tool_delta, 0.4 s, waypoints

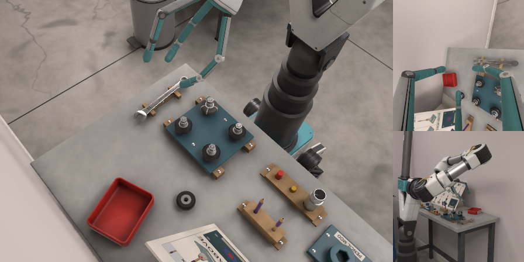R -27 511 453, -56 74 -37, 74 65 18, 80, tips 0 -45 199, 41 24 200, -41 24 200. Camera 705, 5 86 52, 100 -6 0

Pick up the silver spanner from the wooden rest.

R551545538465516592461t500520468i482490468m518490468
